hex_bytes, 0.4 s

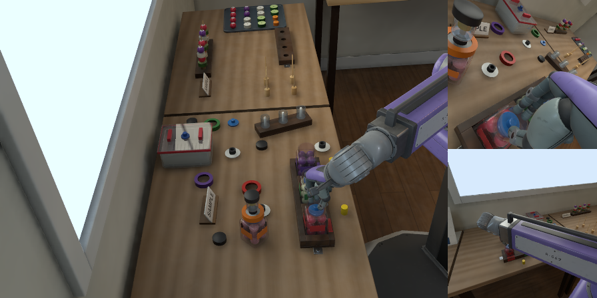R 157 947 910, 2 100 -2, -41 3 91, 18, tips 15 30 122, 23 63 123, 6 62 122, -8 29 69, -17 30 61. Base. Camera 1071, -5 64 77, 100 9 0

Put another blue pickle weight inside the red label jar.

7F78B67468008008009C37FF7FA7F97FE80B7F87FF81A7FC8028208447FC80B839800800800
